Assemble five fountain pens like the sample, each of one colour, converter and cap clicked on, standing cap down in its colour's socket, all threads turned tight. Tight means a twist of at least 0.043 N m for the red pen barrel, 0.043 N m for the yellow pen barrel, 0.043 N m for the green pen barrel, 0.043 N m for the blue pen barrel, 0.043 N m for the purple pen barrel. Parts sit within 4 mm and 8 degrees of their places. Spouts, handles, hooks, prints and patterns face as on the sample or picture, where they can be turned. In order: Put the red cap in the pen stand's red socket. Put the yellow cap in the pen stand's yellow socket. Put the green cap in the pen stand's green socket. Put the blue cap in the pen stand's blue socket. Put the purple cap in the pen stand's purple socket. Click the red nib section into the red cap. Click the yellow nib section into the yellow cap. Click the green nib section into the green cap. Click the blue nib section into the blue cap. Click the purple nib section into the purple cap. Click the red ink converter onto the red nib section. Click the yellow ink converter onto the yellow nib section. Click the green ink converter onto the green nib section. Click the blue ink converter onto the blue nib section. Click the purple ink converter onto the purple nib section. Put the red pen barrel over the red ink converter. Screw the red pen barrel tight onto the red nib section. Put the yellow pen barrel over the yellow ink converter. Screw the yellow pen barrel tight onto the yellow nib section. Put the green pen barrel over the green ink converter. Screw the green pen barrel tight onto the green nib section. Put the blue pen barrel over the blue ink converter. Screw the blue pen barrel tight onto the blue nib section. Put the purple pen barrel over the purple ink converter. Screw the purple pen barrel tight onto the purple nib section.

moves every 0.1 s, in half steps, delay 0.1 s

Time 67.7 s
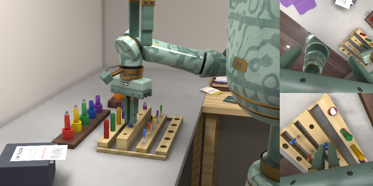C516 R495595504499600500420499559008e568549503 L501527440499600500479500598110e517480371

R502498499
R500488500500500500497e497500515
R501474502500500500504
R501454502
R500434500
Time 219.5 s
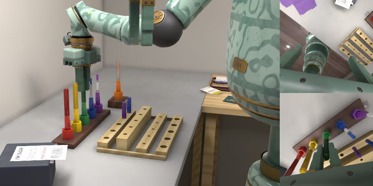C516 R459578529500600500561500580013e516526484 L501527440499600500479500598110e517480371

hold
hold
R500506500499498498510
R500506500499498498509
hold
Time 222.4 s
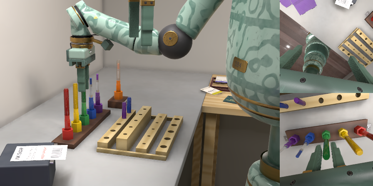C516 R459578528500600499505499400022e526537504 L501527440500600500479500598110e517480371

R501498502498394501500
R501498502500394500500
R501500502500394500500
R500500500498392501500
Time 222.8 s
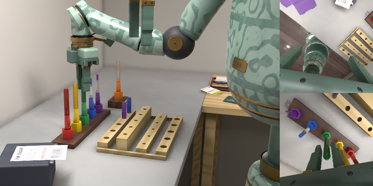C516 R459578529500600500567500426022e528538511 L501527440499600500479500598110e517480371

R500500500498392501500
R500500500498402501500
R500498500498418501500
R500498500498442501500
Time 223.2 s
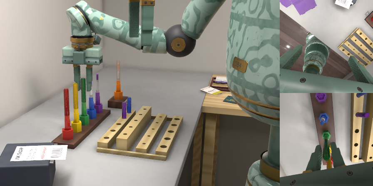C516 R459578528500600500600500502022e530538522 L501527440499600500479500598110e517480371

R500498500500474500500
hold
hold
hold
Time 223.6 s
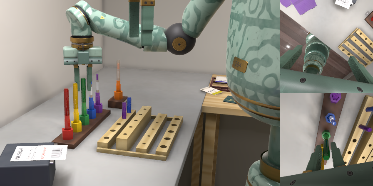C516 R459578528500600500598500520022e530538524 L501527440500600500479500598110e517480371

R502500499500500500488
hold
hold
R501498502500500500496
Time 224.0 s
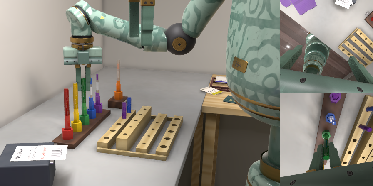C516 R459578528500600500598500520013e530538523 L501527440499600500479500598110e517480371

R501498502500508500500
R500500500500524500496
R502500499500550500504
R502500499500580500500
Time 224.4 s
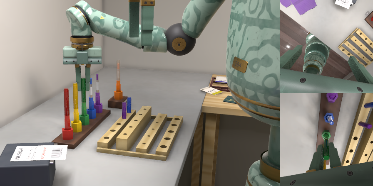C516 R459578528500600499600500501013e530538521 L501527440499600500479500598110e517480371

R502500499500600500500e494502462
R502502499501606497500
R503502501502606499500
R502502499502606499500
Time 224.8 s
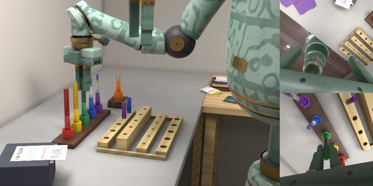C516 R459578528500600499580500439013e529538515 L501527440499600500479500598110e517480371

R502504499500606500500
R502504499499606498500
R502504499499608498500
R502506499501606497500
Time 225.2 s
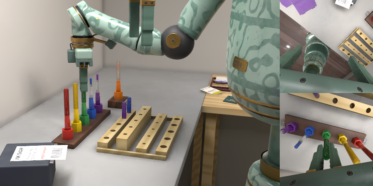C516 R459578528499600499502499400013e526536502 L501527440499600500479500598110e517480371

R502506499501606497500
R502506499501606497500e489492474
R502506499499608498500
R500506500500608500500
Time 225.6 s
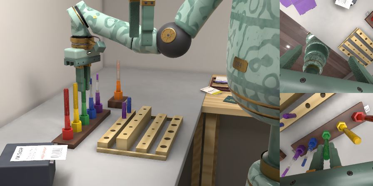C516 R459578528499600499430499428013e523534495 L501527440499600500479500598110e517480371

R500506500501606497500
R500506500501606497500
R500506500500606500500
R500506500500608500500
